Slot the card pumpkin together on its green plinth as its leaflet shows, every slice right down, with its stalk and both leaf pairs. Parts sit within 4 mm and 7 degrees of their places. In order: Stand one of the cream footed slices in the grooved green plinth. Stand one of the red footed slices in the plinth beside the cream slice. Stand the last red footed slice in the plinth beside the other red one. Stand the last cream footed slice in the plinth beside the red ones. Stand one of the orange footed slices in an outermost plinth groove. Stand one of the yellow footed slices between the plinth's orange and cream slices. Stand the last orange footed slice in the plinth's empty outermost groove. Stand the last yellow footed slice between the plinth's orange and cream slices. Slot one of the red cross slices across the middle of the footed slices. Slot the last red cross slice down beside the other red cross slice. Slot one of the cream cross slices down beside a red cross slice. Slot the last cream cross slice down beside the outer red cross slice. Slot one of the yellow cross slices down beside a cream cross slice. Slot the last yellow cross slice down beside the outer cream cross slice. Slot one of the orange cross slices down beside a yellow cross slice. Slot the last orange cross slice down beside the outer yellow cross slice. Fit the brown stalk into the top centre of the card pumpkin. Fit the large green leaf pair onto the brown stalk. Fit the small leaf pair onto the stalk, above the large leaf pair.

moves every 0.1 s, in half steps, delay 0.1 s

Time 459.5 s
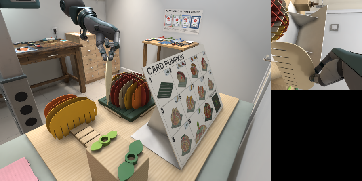C528 R481533366512565425599489506000t515539625i517551626m507545567e403431436

B426495562
B428495561
B429495560
B431496558
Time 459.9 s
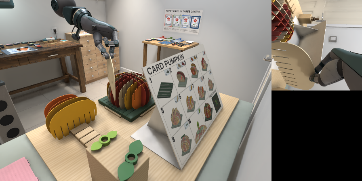C528 R481533372528565429596489528000t515539625i517551626m507545567e388431421

B433496556
B435496555
B438496553
B441497549
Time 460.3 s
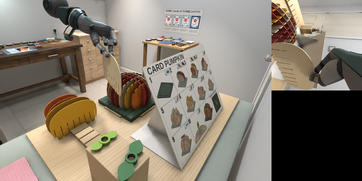C528 R480533376540565435589489544000t515539625i517551626m507545567e380431409

B445497545
B448497542
B452498539
R500500500 B456498534
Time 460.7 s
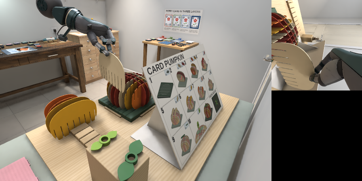C528 R479533380548565441583489555000t515539625i517551626m507545567e376431401

B461498531
B465499527
B470499522
R500500500 B475499518
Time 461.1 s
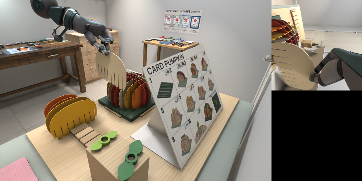C528 R478533382554565447576489564000t515539625i517551626m507545567e373431392

R500500498 B480499514
B484500510
B490500507
B495500504
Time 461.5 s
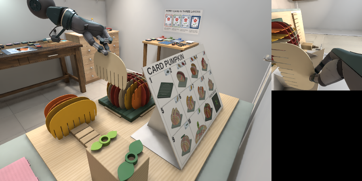C528 R477533382556565449573489567000t515539625i517551626m507545567e372431387

hold
hold
hold
R500500500
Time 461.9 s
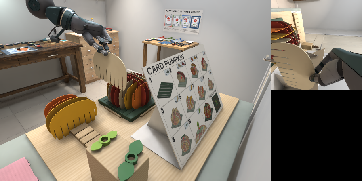C528 R477533381557565449573489568000t515539625i517551626m507545567e372431386

hold
hold
hold
hold
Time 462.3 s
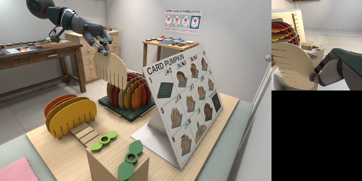C528 R477533382557565450573489568000t515539625i517551626m507545567e372431386

R502500502
R511500520502498498500
R525502540502496498500
R540504560504494499500
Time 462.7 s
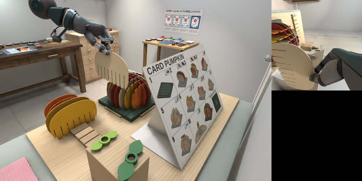C528 R479533385558565451572488569000t515539625i517551626m507545567e372432387

R549506571504492497500
R542508564504492497500
R528508546
R513504526502498498500
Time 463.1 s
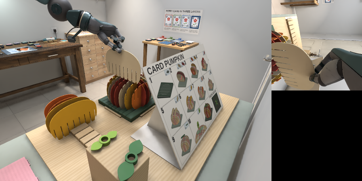C528 R488535398561566456568485572000t515539625i517551626m507545567e374440392

R503502510
hold
hold
R500506502500500498500
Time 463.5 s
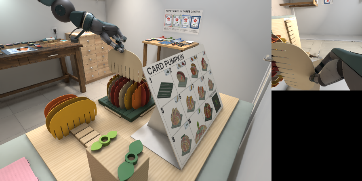C528 R489536400562566457568484572000t515539625i517551626m507545567e375442394

R502512502503500496500
R502522500
R500532500
R500540500
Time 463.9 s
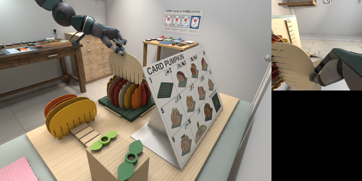C528 R489540400562565457568482572000t515539625i517551626m507545567e375447394

R498548500
R498550500
R500548500
R500542500
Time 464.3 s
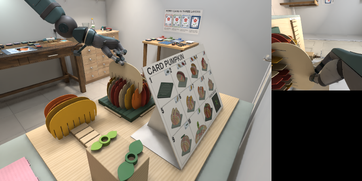C528 R489549400562565457568483572000t515539625i517551626m507545567e376454394

R498536500
R498520502
hold
R500500500
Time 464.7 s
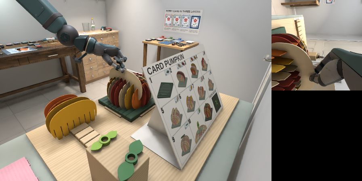C528 R489556400562565457568482572000t515539625i517551626m507545567e376461394

R500500500
R500502500
R502516502
R502532502
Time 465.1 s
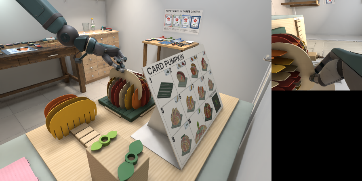C528 R489556400562565457568482572000t515539625i517551626m507545567e376462394

R500540502
R500536502
R498522502
hold
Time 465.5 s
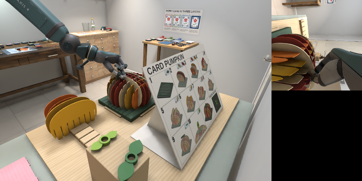C528 R489564400562565457568483572000t515539625i517551626m507545567e375471394

hold
R500500500
Rt501506498i500497499
Rt500502500i500499500
Rt500499500i500501500
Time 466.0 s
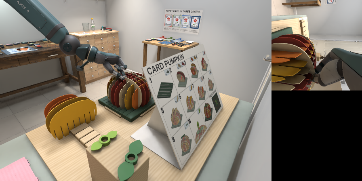C528 R489564401562565457567482572000t515539625i517551626m507545567e375472394

Rt500497500i500503501
Rt500495499i499505500
Rt500495500i499507500m500499503
Rt500499500i499504499m500499505
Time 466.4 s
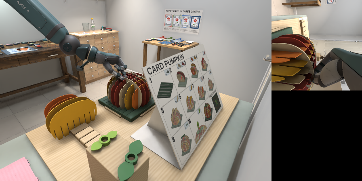C528 R489564401562565457567482572000t515536625i516555627m507545567e374472394

Rt500502500m500500505
Ri500502499m500500504
hold
R500498500t500499500i500501500
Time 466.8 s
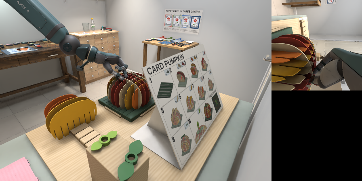C528 R489564401563565457567482572000t515536624i516558626m507544573e374472394

R500484500t500499500m500500501
R496470497t500498500i500501500
R480474481498502502500
R461484462498504502500
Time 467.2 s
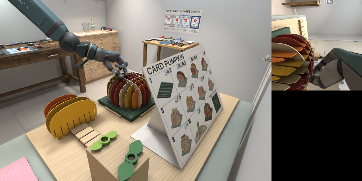C528 R488560400563565457568482572002t515534624i516559626m507544574e376464393

R445492446498506502500
R434496437498508502500
R428498432498508502500
R429498430498510502500
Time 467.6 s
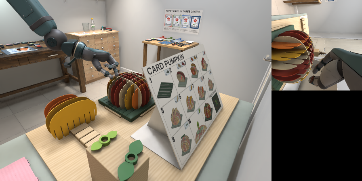C528 R478559390560565454570484569002t515534624i516559626m507544574e376455390

R429498428496510501500
R429498428496510501500
R431498430498510502500
R436498437497510504500
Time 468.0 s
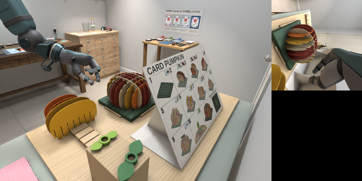C528 R463558375556564448575486564002t515534624i516559626m507544574e375445383

R450500449498508502500
R465500461498506502500
R481500477
R493500489500502500500
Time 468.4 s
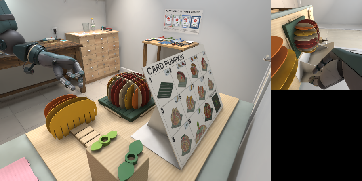C528 R452558365552564444579488560002t515534624i516559626m507544574e374441377

hold
hold
hold
hold
B501500499
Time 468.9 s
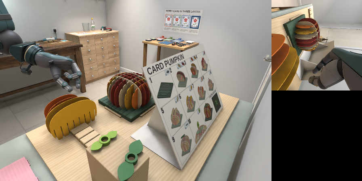C528 R451558363552564443580488559002t515534624i516559626m507544574e374441377

B505500496
B510500491
B516500486
B521500481
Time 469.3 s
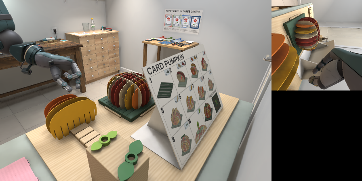C528 R451558363550564442581488557002t515534624i516559626m507544574e374441378

R500500502 B527499477
R500500500 B532499472
B537499469
B541499465
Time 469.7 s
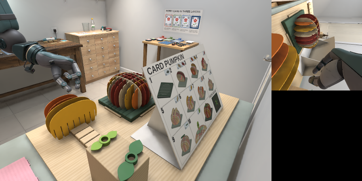C528 R450558363546564439585488551002t515534624i516559626m507544574e375441383

R500500500 B546498460
B550498456
R500500500 B554498454
B558497450
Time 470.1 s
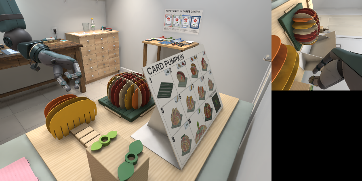C528 R450558364538564434591488541002t515534624i516559626m507544574e377441392

B561497446
B564497445
B567497443
B569496439
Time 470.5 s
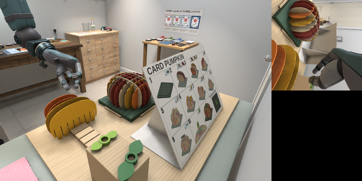C528 R449558365527564428596488525002t515534624i516559626m507544574e382441404

R500500500 B571496437
B573496437
B573495437
B574495435
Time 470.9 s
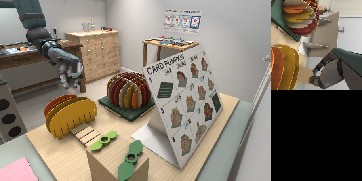C528 R448558366511564424599488504002t515534624i516559626m507544574e392441420

B575495436
B575495437
B573495437
B572495438
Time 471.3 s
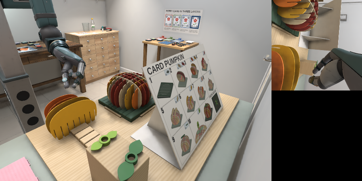C528 R447558367497564423598488486002t515534624i516559626m507544574e401441429

B571495439
B570496441
B568496443
B565496444
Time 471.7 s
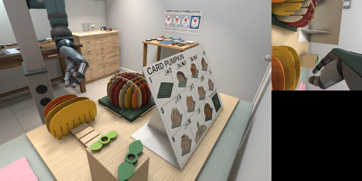C528 R448558369483564425594488468002t515534624i516559626m507544574e413441438

B562496446
B559497450
B556497454
B552497456
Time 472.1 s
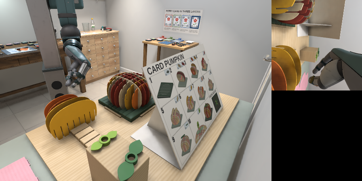C528 R447558369471564429588488453002t515534624i516559626m507544574e425441444

R500500500 B547498460
B543498466
B538498469
R500500500 B533499473
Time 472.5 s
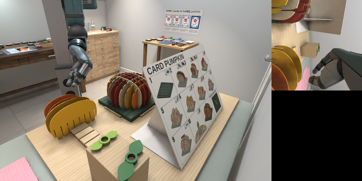C528 R447558370462564433581488443002t515534624i516559626m507544574e435441447

B528499479
B523499483
R500500500 B518499488
B513499492
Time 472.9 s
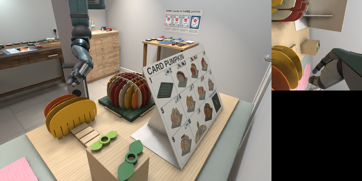C528 R448558371458564436577488437002t515534624i516559626m507544574e441441448

R500500500 B507500495
hold
hold
hold
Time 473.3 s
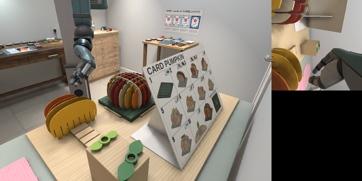C528 R449558371457564436576488437002t515534624i516559626m507544574e444441448

hold
hold
hold
hold
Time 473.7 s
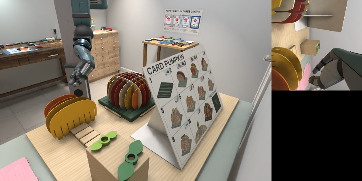C528 R449558371457564436576488436002t515534624i516559626m507544574e444441448

hold
hold
R491512489502502500500
R483528480502504500500
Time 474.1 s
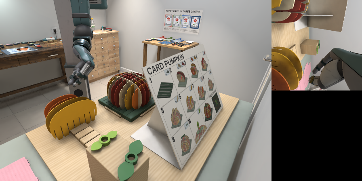C528 R448558370457564437576488436002t515534624i516559626m507544574e444441448

R479546475502504500500
R481554477502504500500
R489550488
R498540498
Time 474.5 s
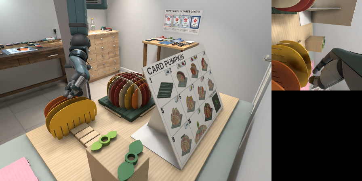C528 R444568365455565439574489434002t515534624i516559626m507544574e441450447

R502524500
hold
hold
Rt500506500i500494500
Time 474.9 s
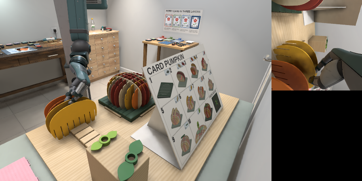C528 R444572365455565439574489434002t515534624i516559626m507544574e441456446

hold
Rt500506500i501493500
Rt501505500i501495499
Rt501502499
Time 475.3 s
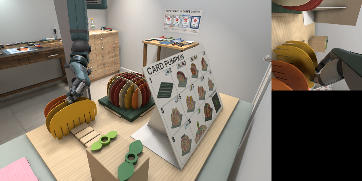C528 R444572365455565439574489434000t515539625i516553626m507544574e441456446

Rt501505498i501494498m500500497
hold
Rt500506498i501493498m500500497
Ri501494498m500500497
R500496500m500500497
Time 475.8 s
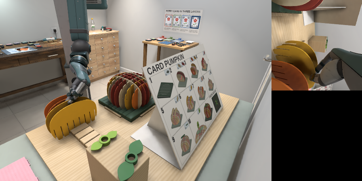C528 R444572365455565439574489434000t515539624i517552626m507544571e441456446

R500482500
R500462500m500500498
R498446500
R498434500
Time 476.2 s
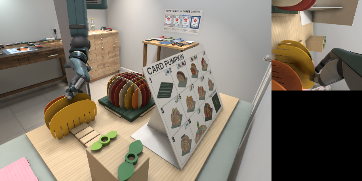C528 R444567365455565439574489434000t515539624i517552626m507544568e441452447

R498416500
R500400500
R500392500
R507396495500498500500
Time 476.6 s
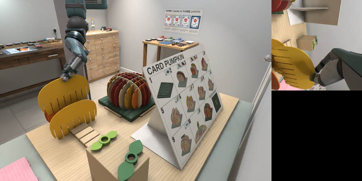C528 R444548365455565439574489434000t515539624i517552626m507544567e441435449

R536428475500494500500
R567464454500490500500
R584488443500488500500
R586496445500488498500
